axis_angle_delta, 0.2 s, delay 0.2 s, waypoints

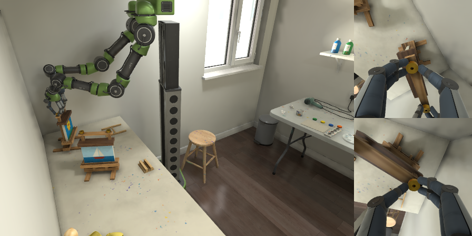R 659 -61 301, 0 1 -100, 60 -80 0, 17, tips 0 -17 145, 12 18 146, -12 17 146. L 672 86 301, 0 0 -100, 91 -42 0, 20, tips 0 19 146, 12 -18 147, -12 -18 146. Base. Camera 284 1533 955, -26 -84 -47, -96 28 1

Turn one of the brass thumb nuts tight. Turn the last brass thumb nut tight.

right position: 0.1 0.2 0.1; rotation: 0.00 0.00 -1.00 37.6; gripper: 0.2; thumb: 0.0 0.4 -0.2; index: 0.0 -0.4 -0.1; middle: 0.0 -0.4 -0.1
left position: -0.1 -0.3 0.0; rotation: 0.01 0.01 -1.00 38.1; gripper: 0.2; thumb: 0.0 -0.8 -0.3; index: 0.0 0.8 -0.3; middle: 0.0 0.6 -0.2
base: 0.0 0.0 0.0
